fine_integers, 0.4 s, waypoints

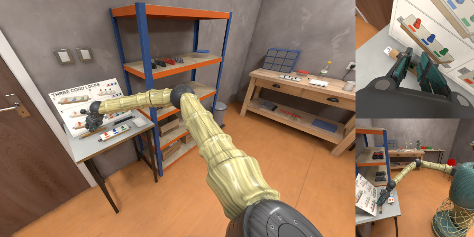R 1027 -26 49, 56 31 -76, 48 -88 -1, 22. Camera 120 -54 605, 65 -50 -57, -61 -79 0
102736,-2589,4925,-27102,-6902,-9890,2199

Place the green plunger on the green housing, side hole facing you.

102729,-2591,4843,-27104,-6908,-9896,801
